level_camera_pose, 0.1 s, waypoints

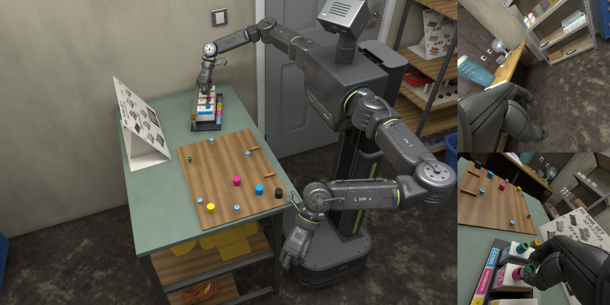R -178 974 1478, 0 100 0, -45 0 -89, 13, tips 13 25 104, 20 49 105, 5 52 105, -9 36 47, -18 35 43. L 109 896 503, 0 100 0, 61 0 80, 39, tips 13 -13 105, 20 -65 106, 6 -65 105, -9 -34 56, -18 -33 50. Base. Camera 1127, -5 69 72, 100 7 0
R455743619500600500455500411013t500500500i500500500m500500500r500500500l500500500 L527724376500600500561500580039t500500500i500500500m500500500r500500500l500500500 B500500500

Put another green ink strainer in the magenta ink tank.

R455747619500600499455499411000t501514496i499493497m500494498l501499501 Lm500499500l500500498
